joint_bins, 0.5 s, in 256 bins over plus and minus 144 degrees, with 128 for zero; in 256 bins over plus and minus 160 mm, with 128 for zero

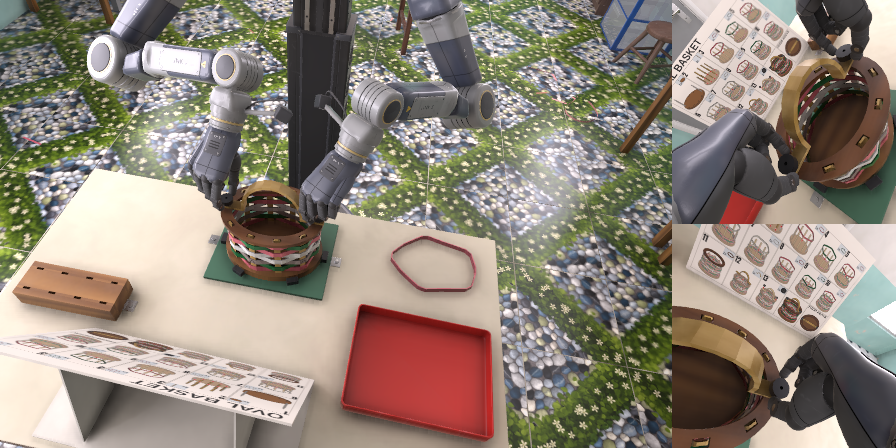R joints 40 42 -97 114 6 -97 78, 417 -87 153, 0 1 -100, 97 -23 -1, 14, tips 15 27 124, 15 69 125, 6 43 72, -10 40 65, -21 39 58. L joints 65 31 -94 115 29 -73 7, 416 95 152, 0 0 -100, -83 56 0, 12, tips 14 -28 124, 16 -66 125, 6 -44 67, -9 -40 60, -21 -39 54. Torso joints 660. Base. Camera 977 170 813, -63 -5 -77, -16 98 7

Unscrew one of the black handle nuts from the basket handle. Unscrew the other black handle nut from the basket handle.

127 127 129 127 127 126 130 0 128 135 127 129 121 126 128 128 126 128 128 126 128 128 126 128 129 128 128 131 129 125 0 129 117 125 129 137 125 128 128 128 128 128 128 128 128 128 129 128 128 128
